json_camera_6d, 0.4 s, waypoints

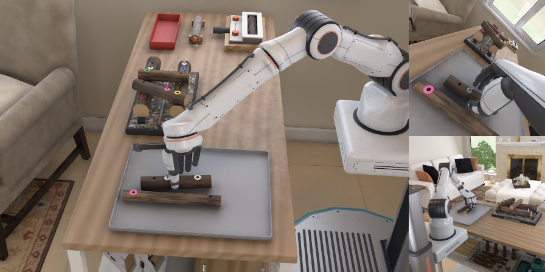R -86 116 1554, -1 80 61, -5 -61 79, 47, tips 21 32 176, 30 101 178, 5 100 178, -18 101 173, -39 103 155. Base. Camera 1072, 2 -80 -60
{"arm": {"position": [-0.086, 0.116, 1.554], "rotation": [-0.999, 0.020, -0.048, -0.051, -0.606, 0.794], "gripper": 0.047, "thumb": [0.021, 0.032, 0.176], "index": [0.030, 0.101, 0.178], "middle": [0.005, 0.100, 0.178], "ring": [-0.018, 0.101, 0.173], "little": [-0.039, 0.103, 0.155]}, "base": [0.000, 0.000, 0.000]}

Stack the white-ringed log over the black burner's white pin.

{"arm": {"position": [-0.086, 0.124, 1.560], "rotation": [-0.999, 0.021, -0.048, -0.051, -0.598, 0.800], "gripper": 0.047, "thumb": [0.022, 0.032, 0.176], "index": [0.030, 0.101, 0.178], "middle": [0.005, 0.100, 0.178], "ring": [-0.018, 0.101, 0.173], "little": [-0.039, 0.104, 0.155]}, "base": [0.000, 0.000, 0.000]}
